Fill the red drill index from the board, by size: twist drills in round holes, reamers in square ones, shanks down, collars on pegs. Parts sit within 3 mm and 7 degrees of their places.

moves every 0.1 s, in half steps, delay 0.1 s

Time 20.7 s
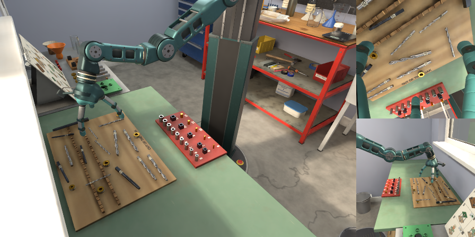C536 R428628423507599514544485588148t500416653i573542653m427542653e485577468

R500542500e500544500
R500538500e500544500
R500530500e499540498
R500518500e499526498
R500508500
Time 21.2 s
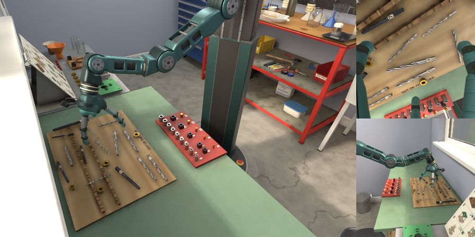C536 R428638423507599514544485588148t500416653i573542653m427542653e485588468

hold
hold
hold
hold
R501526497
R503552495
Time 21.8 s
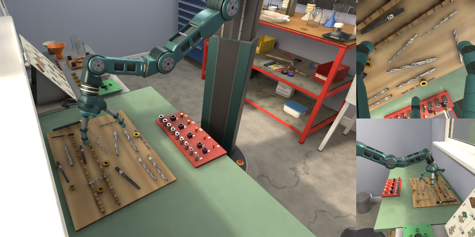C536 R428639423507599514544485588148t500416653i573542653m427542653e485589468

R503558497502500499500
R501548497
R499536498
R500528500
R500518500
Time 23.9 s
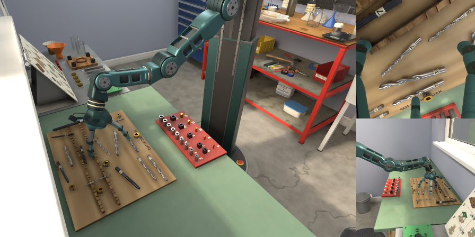C536 R430654424507599514545484588148t500412651i573542653m427542653e488595470

R520500510t500506503
R523502512t500509504
R525500513t500511504
R526500515t500511504
R526502517t500512504
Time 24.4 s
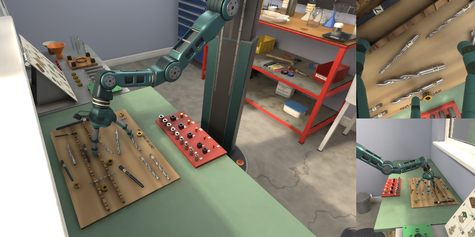C536 R434654427506599514545485588148t500411651i573542653m427542653e492600472

R526502517
R526500517t500511503
R526500517
R526502517t500510503
R526502517
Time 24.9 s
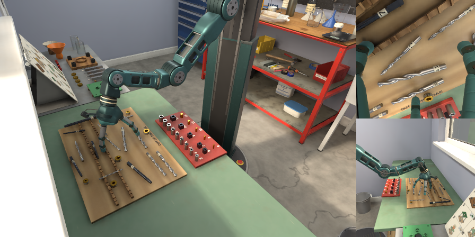C536 R440654430507599514545485588148t500417653i573542653m427542653e496607475

R526500517
R526502517
R524502517t500507502
R524502515
R521500514
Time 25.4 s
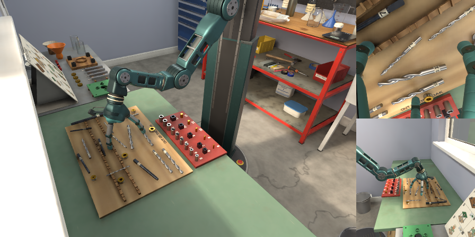C536 R445654434506599514545485588148t500417653i573542653m427542653e501612478

R521502514
R521502512t500507502
R518500511
R516500512t500506502
R516502510
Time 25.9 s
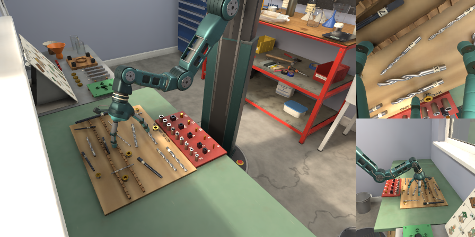C536 R449654436506599514545485588148t500415652i573542653m427542653e504615480

R515502508t500509503
R514502506
Rt500511504
R505500503
R502494499t500512505
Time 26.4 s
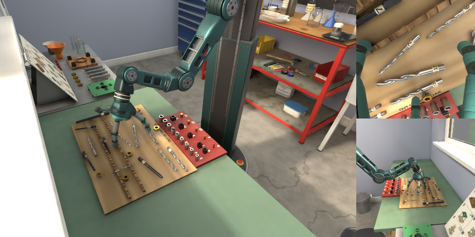C536 R450654437506599514546485588148t500413651i573542653m427542653e505616481

R502480499t500512504
R503464501
R505446503t500510503
R500440500t500500499
R497458499t500493498
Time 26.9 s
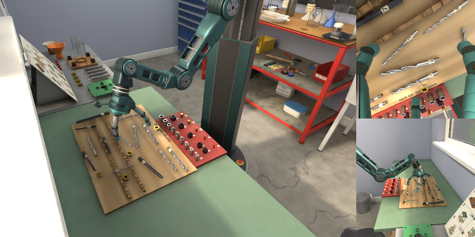C536 R451645437507599514544484588146t500425656i573542653m427542653e503614480

Rt500491497
hold
hold
Rt500502499i500500498m502499499
Rt500511503i492495502m511494503
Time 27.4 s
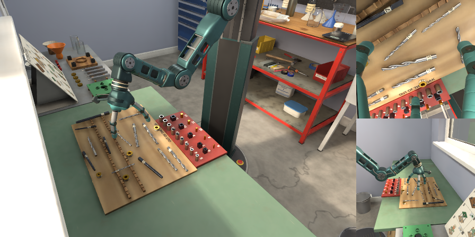C536 R450641437507599514544484588148t500416653i573542653m427542653e501612478

Rt500524506i484490505m516490505
Rt500524505i484491504m516491504
Rt500521504i483490504m517490503
Rt500514501i483490502m517490502
Rt500510500i483490501m517490501
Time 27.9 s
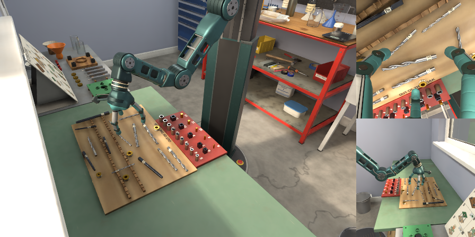C536 R450641437507599514544484588102t500445659i554531657m448530657e501612478

Rt500507499i483490500m517490500
Rt500507498i484491498m516491498
Rt500508498i486492498m513493498
Rt500509496i489494497m509495497
Rt500509496i492495497m507496497
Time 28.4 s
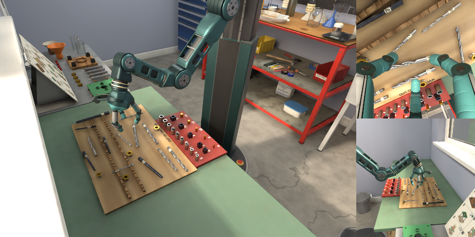C536 R450641437507599514544484588057t500458657i530517656m471517656e501612478

R498500501501498502500t500507496i494497497m505497497
R484500501507484510500m504498497
R465500503516466522500t500502499i498499498
R446494496524446534500m501499499
R432488490529430543500
